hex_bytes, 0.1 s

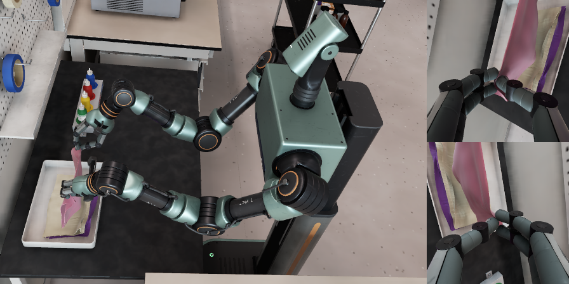R -284 1083 930, -55 78 -28, -83 -56 9, 0, tips 0 -8 143, 12 5 146, -12 5 145. L -273 1082 743, -58 76 28, 82 53 23, 0, tips 0 7 144, 12 -7 145, -12 -7 146. Base. Camera 1288, 10 73 67, 99 -14 0

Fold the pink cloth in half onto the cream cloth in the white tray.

7F68007FC800800800FFF80080080080080080080080080080B8038008027FA805FFF8008008008008008008008008007FE7FB7FF
